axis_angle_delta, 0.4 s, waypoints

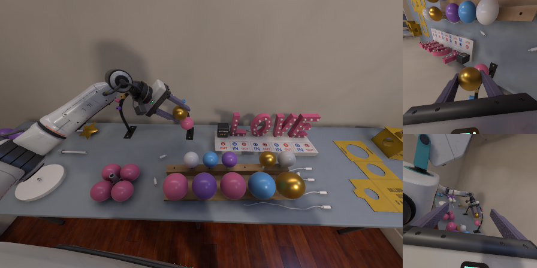R 240 -209 510, 40 92 -7, 90 -37 25, 128. L 609 173 244, 44 -54 -72, -29 67 -68, 62. Base. Head 9 45. Camera 150 13 599, 70 11 -71, 16 -99 0

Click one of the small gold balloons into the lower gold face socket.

right position: 0.0 0.0 0.0
left position: 1.9 0.2 -0.9; rotation: 0.15 -0.53 0.84 0.1; gripper: 5.5
base: 0.0 0.0 0.0
